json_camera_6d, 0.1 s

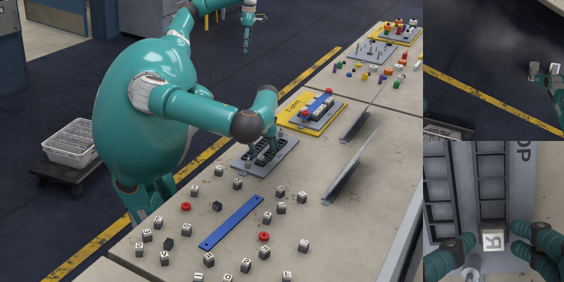R 177 52 1716, -4 87 50, 86 29 -43, 33, tips 0 -26 146, 12 24 147, -12 25 147. L 152 -425 2129, -4 86 51, -11 50 -86, 126, tips 0 75 145, 12 -74 147, -12 -74 147. Base. Camera 954, 4 -86 -51
{"right": {"position": [0.177, 0.052, 1.716], "rotation": [0.511, -0.412, 0.754, 0.858, 0.285, -0.426], "gripper": 0.033, "thumb": [0.000, -0.026, 0.146], "index": [0.012, 0.024, 0.147], "middle": [-0.012, 0.025, 0.147]}, "left": {"position": [0.152, -0.425, 2.129], "rotation": [0.993, 0.089, -0.076, -0.111, 0.499, -0.859], "gripper": 0.126, "thumb": [0.000, 0.075, 0.145], "index": [0.012, -0.074, 0.147], "middle": [-0.012, -0.074, 0.147]}, "base": [0.000, 0.000, 0.000]}

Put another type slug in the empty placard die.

{"right": {"position": [0.184, 0.036, 1.695], "rotation": [0.511, -0.412, 0.754, 0.859, 0.285, -0.426], "gripper": 0.035, "thumb": [0.000, -0.026, 0.146], "index": [0.012, 0.024, 0.147], "middle": [-0.012, 0.025, 0.147]}, "left": {"position": [0.152, -0.425, 2.129], "rotation": [0.993, 0.089, -0.076, -0.111, 0.499, -0.859], "gripper": 0.126, "thumb": [0.000, 0.075, 0.145], "index": [0.012, -0.074, 0.147], "middle": [-0.012, -0.074, 0.147]}, "base": [0.000, 0.000, 0.000]}
